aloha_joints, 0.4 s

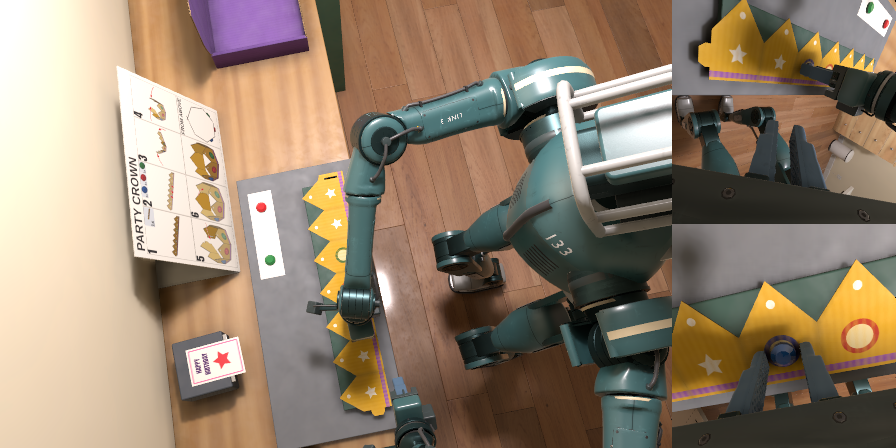R joints 97 -4 -124 76 -73 59 -107, 452 53 41, 0 0 -100, 0 -100 0, 33. L joints 106 71 -120 111 -51 53 -159, 404 215 155, 0 -65 -76, 0 -76 65, 14. Torso joints 395. Base. Camera 474 257 1379, -1 -30 -95, -98 20 -5
[1.859, 1.236, -2.101, 1.939, -0.895, 0.929, -2.781, 0.12, 1.695, -0.068, -2.162, 1.329, -1.272, 1.026, -1.865, 0.30, 0.395, 0.000, 0.000, 0.000]

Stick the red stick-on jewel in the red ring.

[1.858, 1.235, -2.101, 1.939, -0.895, 0.929, -2.781, 0.12, 1.723, -0.042, -2.129, 1.295, -1.238, 1.087, -1.931, 0.44, 0.395, 0.000, 0.000, 0.000]
